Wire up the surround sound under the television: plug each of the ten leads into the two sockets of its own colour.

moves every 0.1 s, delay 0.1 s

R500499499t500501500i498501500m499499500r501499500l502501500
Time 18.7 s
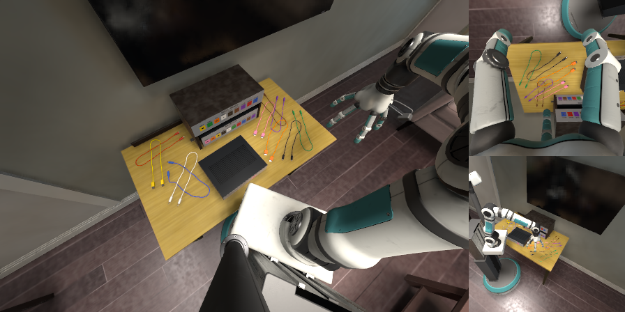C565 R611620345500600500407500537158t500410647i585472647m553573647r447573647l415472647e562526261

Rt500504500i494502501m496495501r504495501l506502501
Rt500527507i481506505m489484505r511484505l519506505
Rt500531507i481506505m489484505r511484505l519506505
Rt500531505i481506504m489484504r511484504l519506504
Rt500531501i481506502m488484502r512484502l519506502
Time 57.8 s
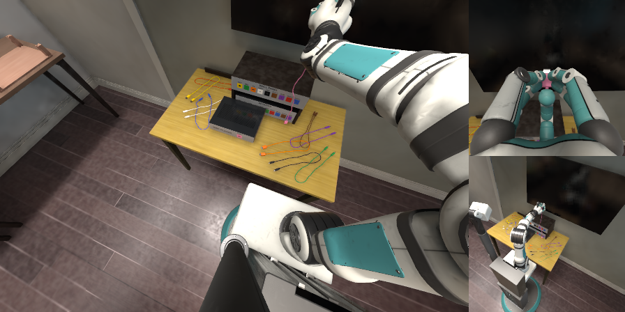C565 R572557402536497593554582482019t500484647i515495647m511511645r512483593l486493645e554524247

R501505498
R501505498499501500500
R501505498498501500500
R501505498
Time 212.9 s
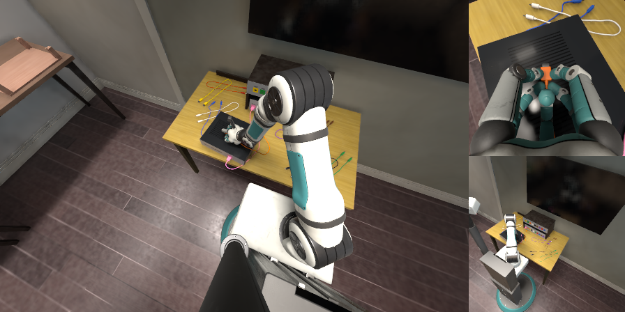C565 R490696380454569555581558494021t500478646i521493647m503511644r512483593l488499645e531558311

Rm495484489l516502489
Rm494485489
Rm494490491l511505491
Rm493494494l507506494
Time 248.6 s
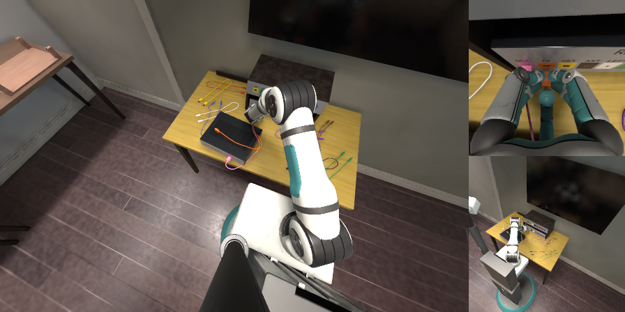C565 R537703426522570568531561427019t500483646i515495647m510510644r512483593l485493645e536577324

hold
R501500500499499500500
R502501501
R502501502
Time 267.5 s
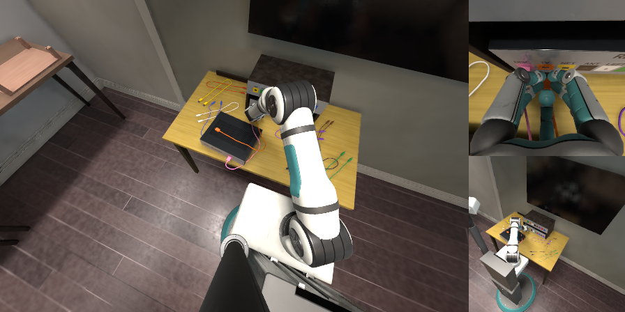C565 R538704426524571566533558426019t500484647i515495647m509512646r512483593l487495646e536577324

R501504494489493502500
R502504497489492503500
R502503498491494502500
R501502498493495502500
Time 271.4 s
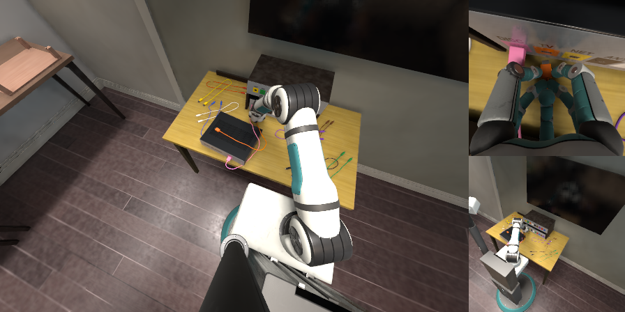C565 R538713423512586549541541419020t500474647i525492647m506504643r512483593l496496642e541581327

Rm504506500l492498501
Rm504507501
Rm504507501l492498501
Rm505508504l490497504
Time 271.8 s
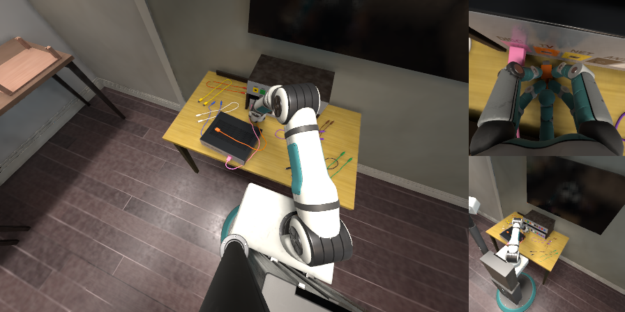C565 R538713423512586549541541419024t500474647i525492647m509509643r512483593l490495642e541581327

Rm501504503l495500504
Rm499501503l498501503
Rl501502502
hold
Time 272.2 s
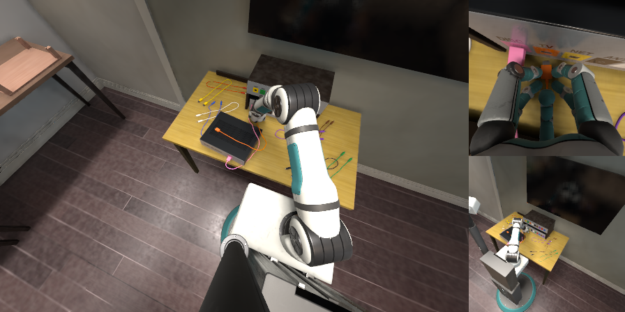C565 R538713423512586549541541418026t500474647i525492647m509512646r512483593l486495646e541581327

hold
hold
R502502500502498500500
R502505502503497499500
R501504501502498499500
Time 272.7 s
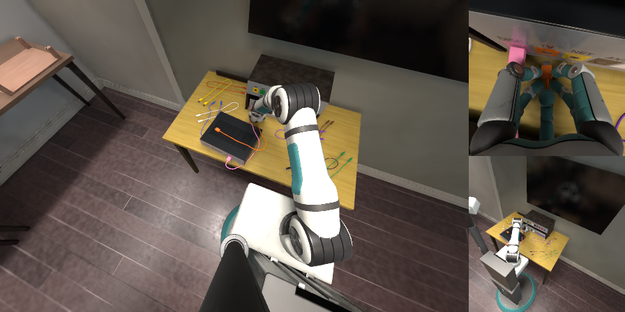C565 R538714424511586551543542420025t500474647i525492647m509512646r512483593l487495647e541582327

R500500500501499500500
Rm499501501l498500501
hold
Rl497501502
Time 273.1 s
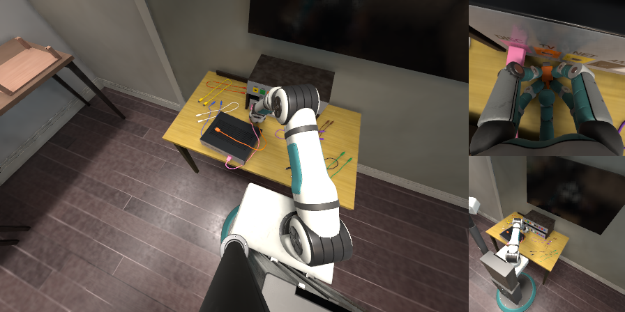C565 R538714425510585552544543421025t500474647i525492647m508511647r512483593l487496647e541582328

Rm499502501l496501502
Rm499503502
Rl495500502
Rm496494499l508502499
Rm496493499l508502499
Rm496493499
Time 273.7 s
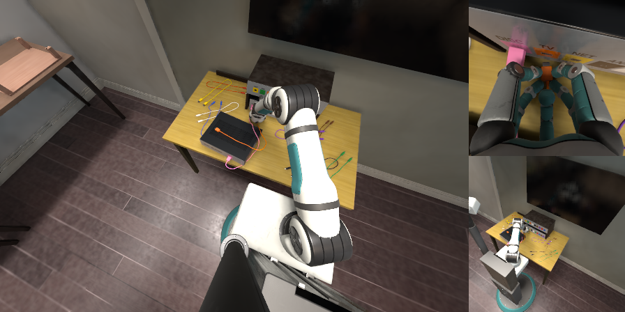C565 R538714425511585552544543421022t500474647i525492647m507508647r512483593l490496647e541582328

Rm495494498l508503498
Rm492494496l508505497
Rm491494495l509507496
Rm490496494l509508494
Rm490499495l506509495
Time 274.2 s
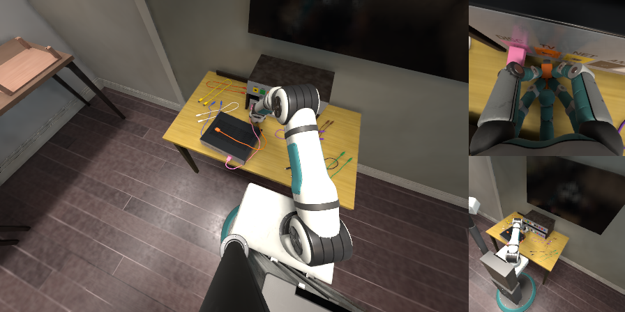C565 R538714425510585552544543421022t500474647i525492647m507506648r512483593l492496648e541582328

Rm490502496l501509497
Rm489503496l497509498
Rm489501495l495508499
Rm489498494l496506499
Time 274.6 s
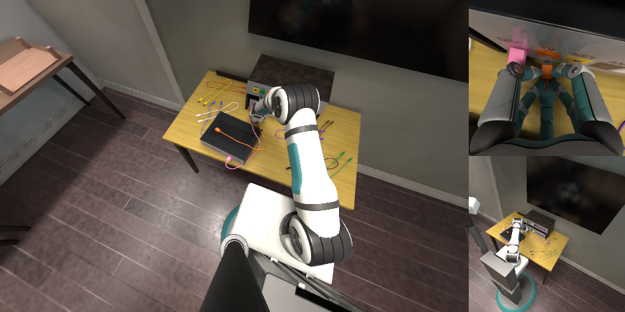C565 R538714425510585552544543421023t500474647i525492647m505510648r512483593l490498648e541582327

Rm491495494l499505497
Rm493491494l503504496
Rm496488495l507504496
Rm501488497l510503497
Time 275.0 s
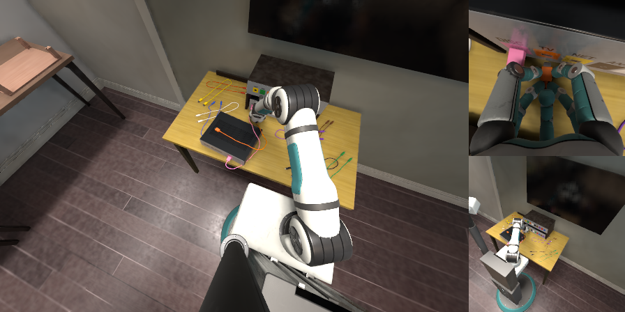C565 R538714425511585552544543421022t500474647i525492647m501509646r512483593l488497646e541582327

R500500498m504487498l508502499
Rm504488498
R501501499m501491497l507506498
R501502500m497495496l507509496
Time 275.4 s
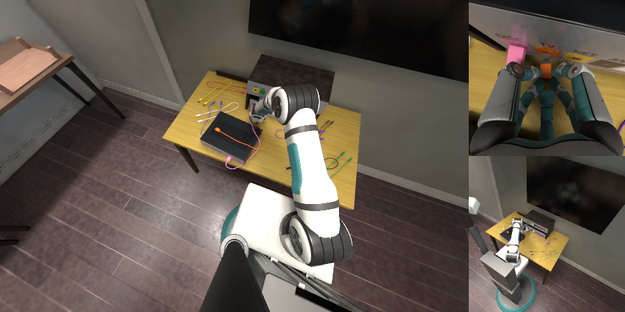C565 R538714424510585552544543421022t500474647i525492647m509502648r512483593l492495648e541582328

Rm494504498l507511495
Rm492511500l504512495
Rm492511500l500511496
Rm490508498l496509498
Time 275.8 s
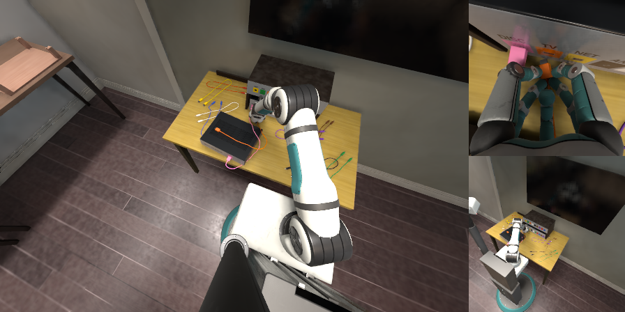C565 R538714425510585552544543421023t500474647i525492647m509508648r512483593l493498647e542582328

Rt500501499m487504496l495507499
Rm485500495l497504498
R500499499500500500500t500499500m486497496l499502499
Rm489498498l502501499
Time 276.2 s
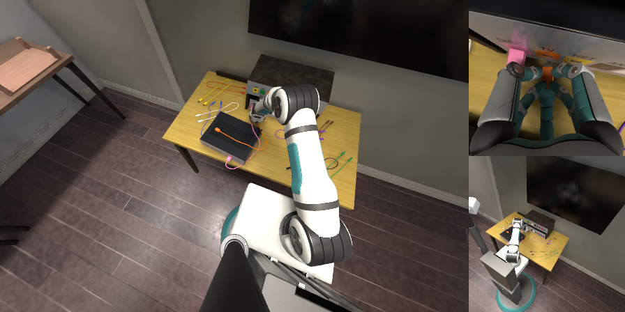C565 R538714425510585552544543421022t500475646i525492647m504510646r512483593l489499646e541582328

Rt500499501m493495498l507499499
Rm497492498l510496499
Rm500489497l510494498
hold
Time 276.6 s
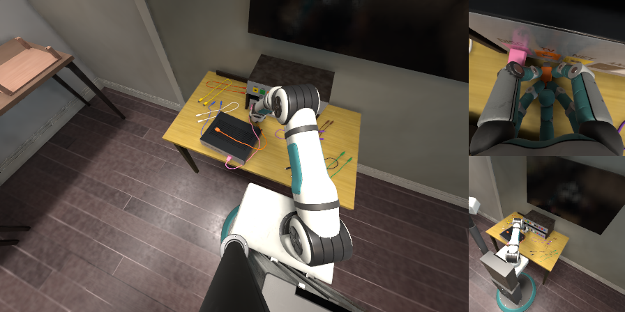C565 R538714425510585552544543421021t500474647i525492647m503507648r512483593l489496649e541582328

hold
hold
Rm500502499l499505498
Rm497498497l510509493
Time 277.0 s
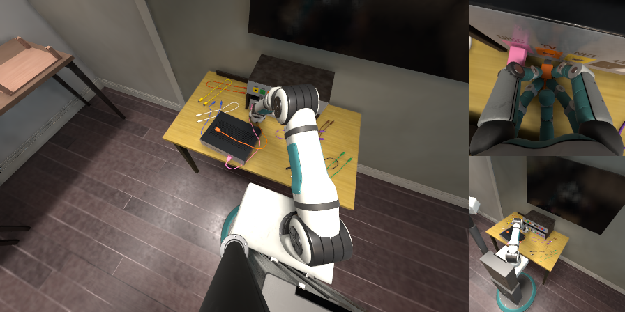C565 R538714425510585552544543421020t500474647i525492647m504504648r512483593l490492649e541582328

Rl511508493
Rt500500499l511504494
Rm497495496l509503494
Rm496495496l509502495
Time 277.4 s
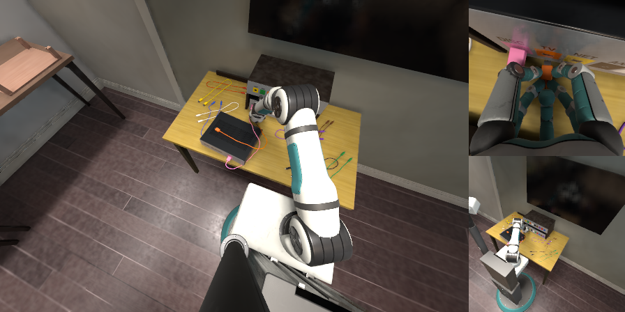C565 R538714425510585552544543421021t500474646i525492647m505507647r512483593l491495648e541582328

hold
Rt500501500
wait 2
Rt500499501m493491493l512506492
Rm493490492l513506491
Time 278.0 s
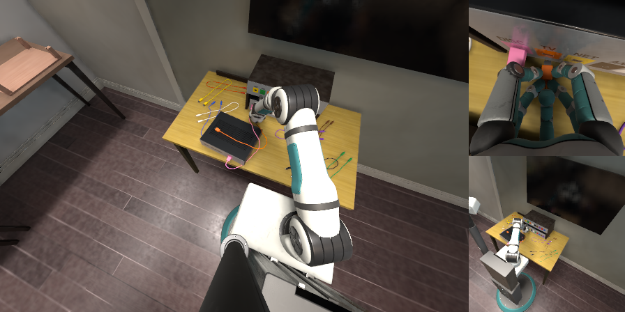C565 R538714425510585552544543421020t500475646i525492647m505507647r512483593l491495647e541582328

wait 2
Rm492491493
Rt500501499
Rt500501498
Rt500499500
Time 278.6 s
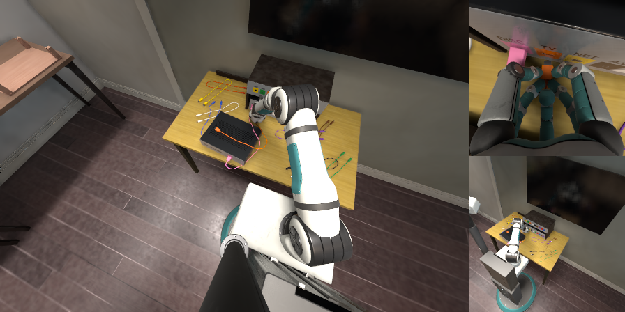C565 R538714425510585552544543421021t500474646i525492647m505506646r512483593l492495647e541582328

Rt500499501
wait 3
R500496498t500501499
R500495496t500502499
R499495495t500499500
R498495494501501500500
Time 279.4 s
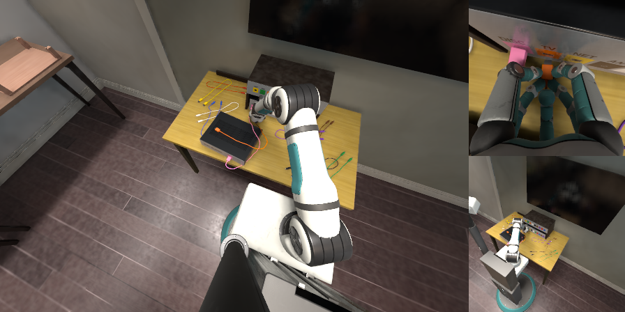C565 R538713424510585552544543421020t500475646i525492647m506505646r512483593l492494646e541581327

R498493494503504499500
R497490494505506498500
R496489495507508498500
R496488496508509498500
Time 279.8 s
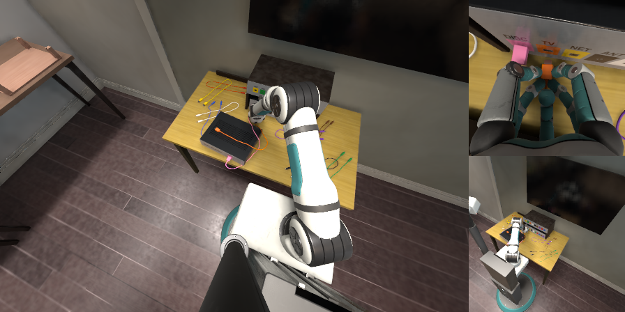C565 R536710422515582556540546421021t500473647i525492647m506505646r512483593l492494646e538578325

R496489495508509498500
R496489495508508498500
R498492497505505498500
hold
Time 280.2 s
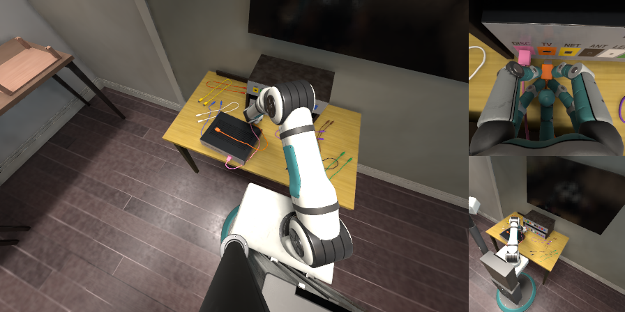C565 R535706421525574562532554422021t500473647i525492647m506505646r512483593l492494646e534576324

hold
hold
hold
Rm492492492l512507491
Rm491491491l513508490
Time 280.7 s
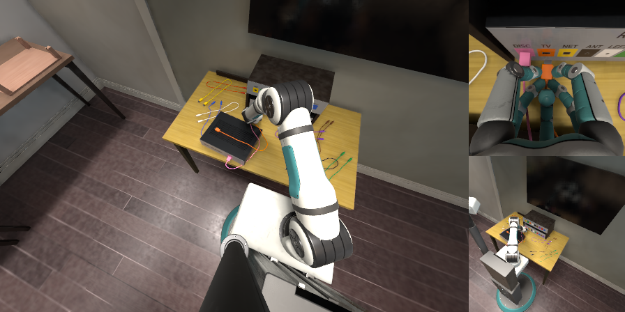C565 R535705421526574562532554422021t500473647i525492647m506505646r512483593l492494646e534576324

Rm491491492
Rl512508491
hold
Ri500499500
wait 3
R502498502501498507500
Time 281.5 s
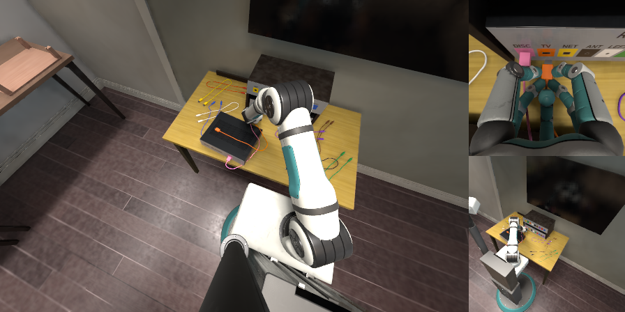C565 R535705421526574562532554422021t500473647i525492647m506505646r512483593l493494646e534576324

R504498505501495514500
R505498504501495513500
R504499502500496510500
R502499502501497509500
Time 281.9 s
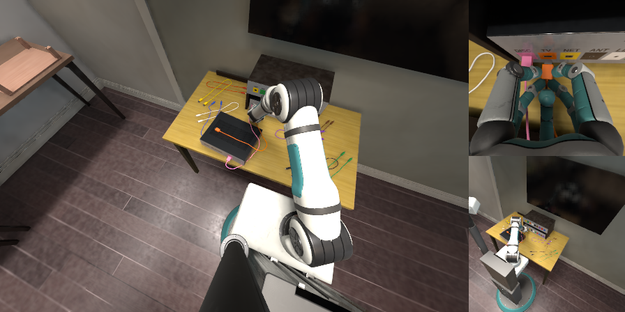C565 R535705423510576564527560425021t500473647i525492647m506505646r512483593l493494646e540575324

R502499501501497508500
R502500500500498505500
hold
hold
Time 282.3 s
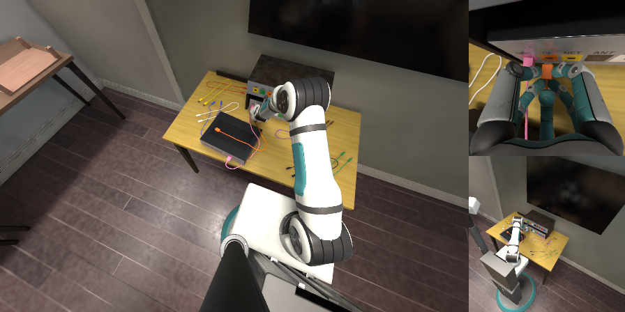C565 R536705424501577564524562426021t500473647i525492647m506505646r512483593l493494646e543575324

hold
hold
R502498500500500501500
R502498502
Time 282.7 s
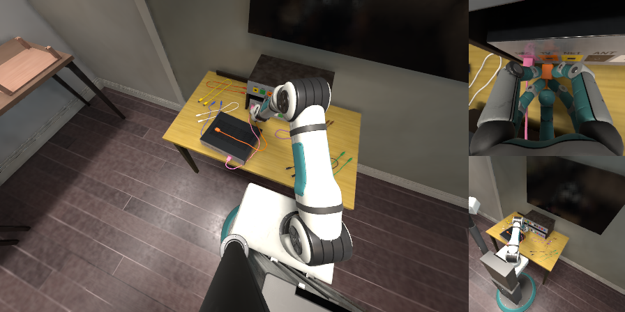C565 R536705424500577564523562425021t500473647i525492647m506505646r512483593l493494646e544575325

R502499503
R502499503
hold
hold
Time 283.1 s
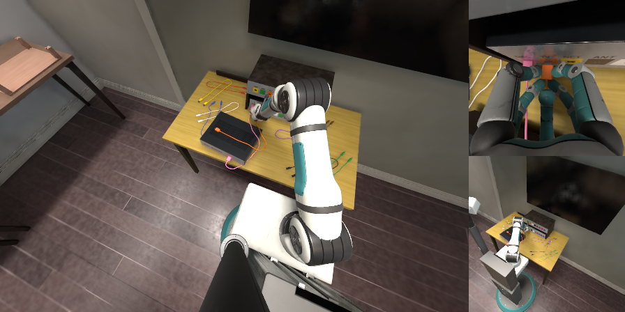C565 R537705426500577564523562425021t500473647i525491647m506506646r512483593l492495646e544575325

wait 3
R502498501
R502498503
R503498504
R503498504
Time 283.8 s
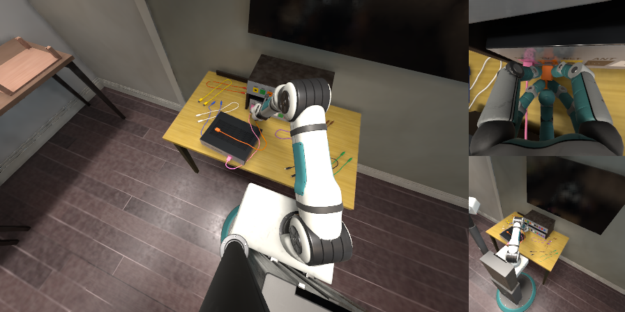C565 R537705426500577564523562425022t500473647i525491647m504507646r512483593l491496646e544576325

Ri500501500
hold
Rl515505490
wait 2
R502496503
R502495504
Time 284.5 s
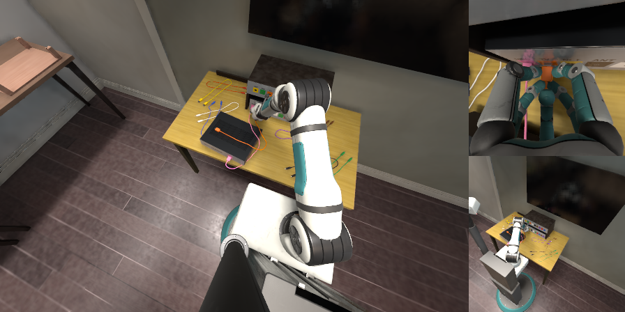C565 R537705427500577564523562425022t500473647i525492647m504508646r512483593l490497646e545576325

R503494505
R503494506
R504494507
R504495508
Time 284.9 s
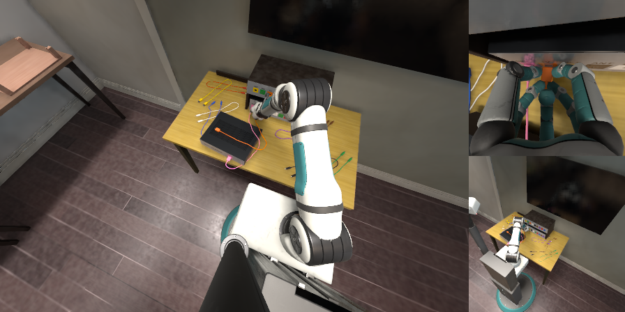C565 R537704428500577563523562425022t500473647i525492647m502509646r512483593l489498647e545575326

R504496507
hold
Ri501498501
Ri502497501
Ri503496502
Ri504495502
Ri504494502
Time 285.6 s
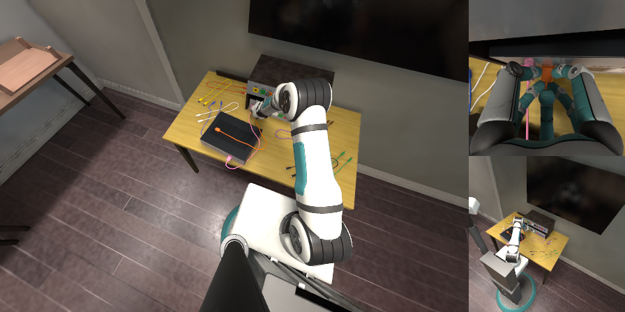C565 R538704428500577564523562425022t500473647i525492647m502509646r512483593l489498647e545576326

Ri504494501
hold
R502498502
R500499499
R499500497
R499500496501500500500i499502500
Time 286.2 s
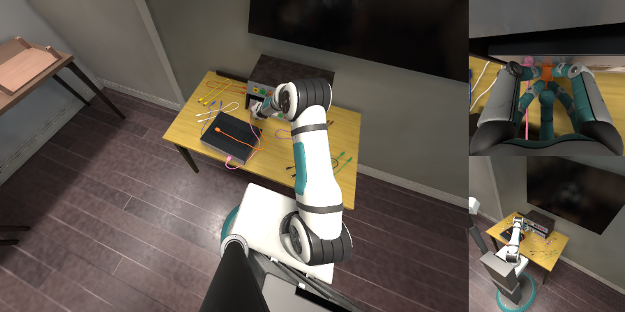C565 R537705427500577564523562425021t500473647i526489647m504507646r512483593l491496646e545575325

R500499496i498505499l514507490
Ri497506499m491491492l513508490
Ri499502499
Ri500499500l513509491
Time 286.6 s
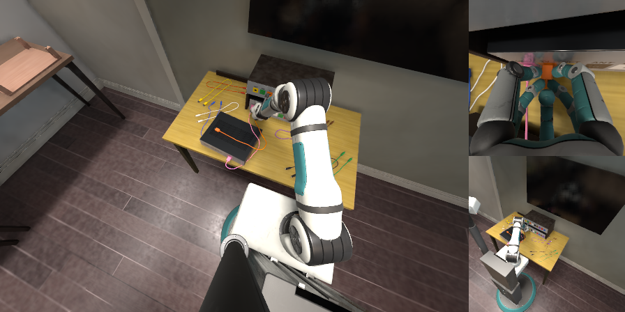C565 R537705427500576564523563425021t500473647i525493647m505506646r512483593l492494646e544575325

Rt500504500i496500500m503504500l497499499
Rm505506501l492497501
Rt500504500m505506501
Ri496500499m505506500l492497500
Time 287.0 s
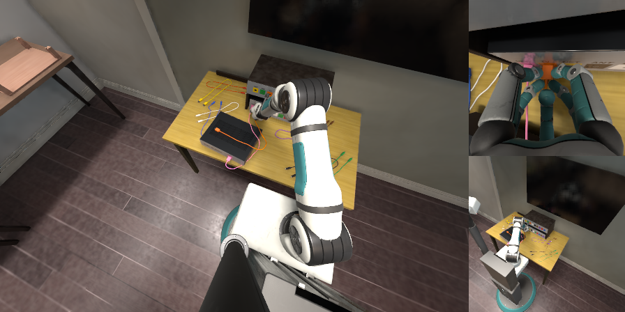C565 R537705427500576564523563426022t500477647i523493647m509510646r512483593l487493646e544575325

Ri495500499l498499500
Ri494500499m501501500l501500500
Ri493500498m499500500l502501500
Ri493499498m499499500
